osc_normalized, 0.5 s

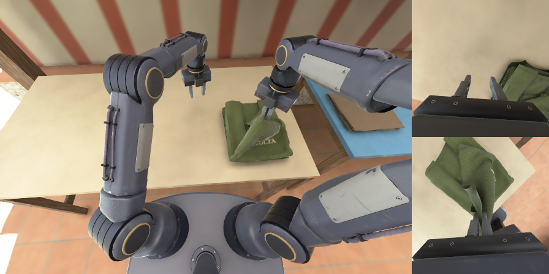R 403 -206 285, 0 0 -100, -65 -76 0, 6. L 595 43 197, 0 1 -100, 33 -94 -1, 44. Base. Camera 41 0 732, 52 0 -86, 1 -100 0

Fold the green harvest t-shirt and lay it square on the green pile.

[-0.009, -0.009, 0.002, 0.012, 0.004, 0.000, 0.87, 0.000, 0.000, 0.000, 0.000, 0.000, 0.000, 0.21, 0.000, 0.000, 0.000]
